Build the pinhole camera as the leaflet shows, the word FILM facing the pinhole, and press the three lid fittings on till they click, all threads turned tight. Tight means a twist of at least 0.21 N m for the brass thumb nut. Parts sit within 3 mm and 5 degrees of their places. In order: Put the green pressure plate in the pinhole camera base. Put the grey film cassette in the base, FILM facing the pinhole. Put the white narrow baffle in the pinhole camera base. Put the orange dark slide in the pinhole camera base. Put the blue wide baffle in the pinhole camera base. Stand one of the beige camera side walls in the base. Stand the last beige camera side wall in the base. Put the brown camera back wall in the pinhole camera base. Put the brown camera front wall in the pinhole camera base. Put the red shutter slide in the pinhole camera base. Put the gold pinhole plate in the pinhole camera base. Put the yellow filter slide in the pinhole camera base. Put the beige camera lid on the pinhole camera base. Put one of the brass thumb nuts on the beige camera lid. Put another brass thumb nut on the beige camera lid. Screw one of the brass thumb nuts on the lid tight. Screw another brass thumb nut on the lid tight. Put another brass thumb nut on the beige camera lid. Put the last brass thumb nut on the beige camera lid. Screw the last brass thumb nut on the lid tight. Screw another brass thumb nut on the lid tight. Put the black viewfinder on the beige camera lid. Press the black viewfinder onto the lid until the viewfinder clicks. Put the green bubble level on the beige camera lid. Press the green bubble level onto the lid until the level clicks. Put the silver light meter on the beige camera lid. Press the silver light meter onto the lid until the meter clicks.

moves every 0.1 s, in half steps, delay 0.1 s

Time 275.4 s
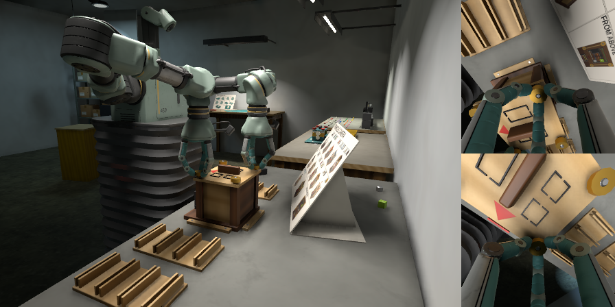C513 R479558451499600500471500404021t500481646i516509647m484509647e428480407 L521558471500600500595500470022t500518646i515490646m483491646e530494541

R499496501499648499500 L498496504500648500500
R499496501499648499500 L498496504500648500500e496488496
R500496503500648500500 L498496504500648500500i491509495m513505494
R500496503499650499500i487492493m515492492e503520497 L498496504500648500500
R499496501499650499500 L498496504500646500500
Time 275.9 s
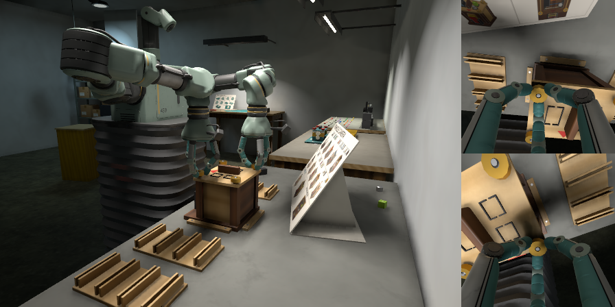C513 R479558451499600500400499492021t500481646i515510647m483509647e427485406 L521558471500600500507500400022t500519646i516491646m483491646e529490541

R499496501499650499500 L498498504500646500500
R497498503500650500500 L498498504500646500500
R497496503500650500500 L498498504500648500500i489507494m511506494
R497496503500650500500e501524499 L498496504500648500500
R497496503500650500500 L498496504500648500500
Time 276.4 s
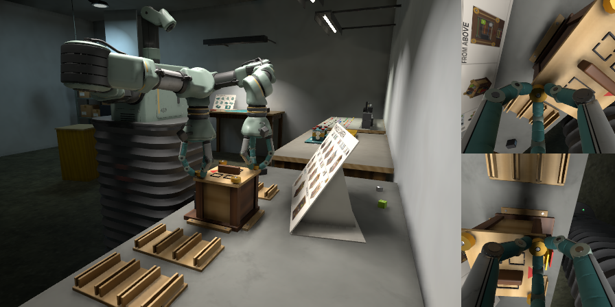C513 R479558451500600500447500585021t500481646i516510647m484509647e427490405 L521558471500600500416500446022t500519646i517491646m484491646e528486540

R497498503499648499500 L498496504500648500500
R497496503499648499500 L498496504500648500500
R497496503500648500500 L498498504500648500500
R497496503500640500500t500508497i490493496m510493495e503524500 L498498504500636500500t500493497i492506496m507505496
R497496503500600500500t500502499i497498499m503498499 L498496504500598500500t500498499i498502499m502501499
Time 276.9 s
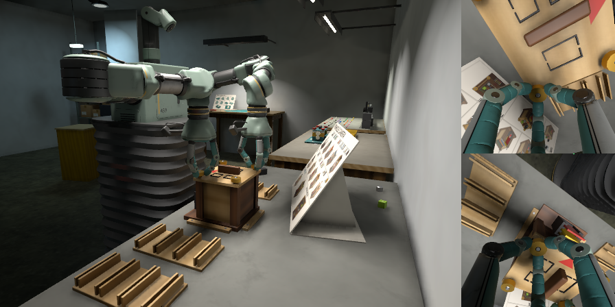C513 R479559451500600500551500586021t500482646i516510647m484509647e427496405 L521559471500600500413500549022t500518646i517491646m484490646e527483540

R497496503500556500500t500499500i501500500m499500500 L498496504500554500500t500501500i501500500m499500500
Rt500497500i501501499m498501500 Lt500503500i502499500m499499500
Rt500496500i502502499m497501499 Lt500504500i503499500m498498500
Rt500495500i504503499m496501499 Lt500505500i504498500m496498500
Rt500495500i505503500m494502499 L497498503500500500500t500505500i504498500m496498500
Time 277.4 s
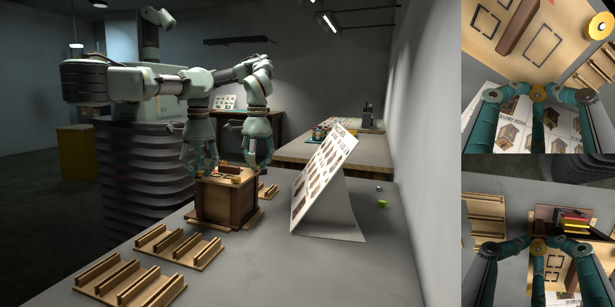C513 R479558451500600500577500564028t500478647i518512647m481511647e427498404 L521558471500600500434500575028t500522646i520489646m482489646e527482540

Ri504502500m496502500
R498498504500488500500i502500500 L500498503500490500500
R498498504500446500500 L500498503500448500500e500514497
R498498504500400500500 L500498503500402500500
R500496503500366500500 L498498504500368500500
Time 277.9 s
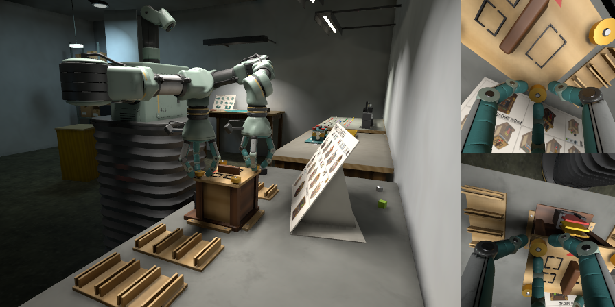C513 R479559451500600500566500575037t500474647i523513647m477513647e427498404 L521558471500600500423500564036t500526646i523487647m478487646e527482540

R500496503499356501500e504468502 L498496504500356500500
R500496503499352501500 L498496504500354500500m499499500
R498498504500352500500 L498496504500354500500
R498498504500350500500 L498498504500354500500
R498498504500350500500 L497498503500352500500e503522500
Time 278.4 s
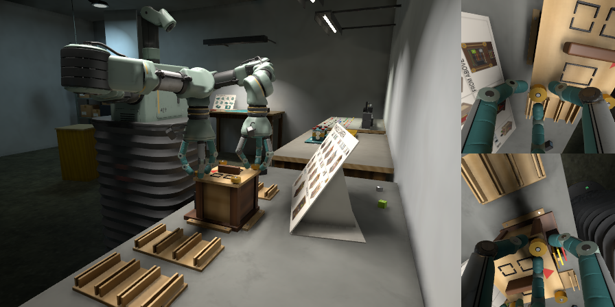C513 R479559451499600500467500595037t500474647i523513647m477513647e427492405 L521558471500600500406500466037t500526646i523487647m477487646e528485540

R497496503500350500500 L499498501499352499500
R498496504500352500500e505472506 L498498504499354499500
R500496503500352500500 L498496504500354500500
R500496503500352500500 L498496504500354500500
R499498501500350500500 L500498503500352500500
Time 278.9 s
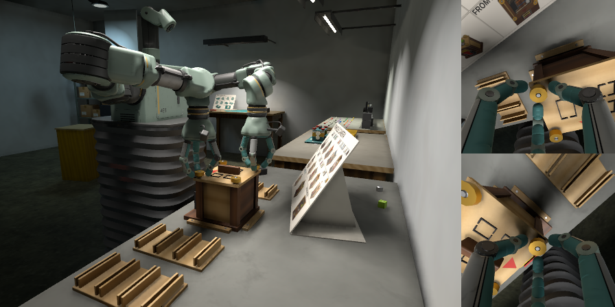C513 R479558451500600500401500515037t500474647i523513647m477513647e427487406 L521558471500600500485500401037t500526646i523487647m477486646e529488541

R499498501500350500500 L500498503500354500500e502526496
R497498503500350500500 L498498504500354500500
R498496504500352500500e507472507 L497496503500354500500
R498496504500352500500 L497498503500352500500
R498496504500352500500 L498498504500352500500
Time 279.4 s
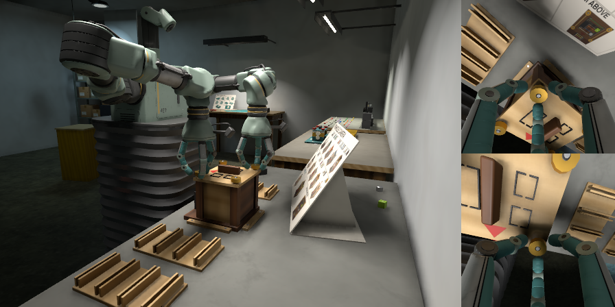C513 R479559451500600500441500419037t500474647i523513647m477513647e428482407 L521558471500600500579500439037t500526646i523487647m477486646e530492541

R500498503500350500500 L500498503500354500500
R500498503500350500500 L500498503500354500500e499530496
R500496503500350500500e510476510 L499496501500354500500
R500496503500352500500 L497498503500354500500
R497496503500352500500 L497496503500354500500
